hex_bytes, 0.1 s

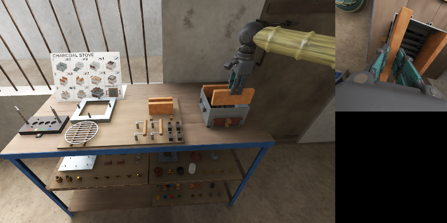R 306 390 632, 0 100 0, -6 0 100, 20. Base. Head -9 39. Camera 618, 0 64 77, 100 0 0

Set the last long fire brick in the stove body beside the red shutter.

8037FB81F800800800FFF800800800800800
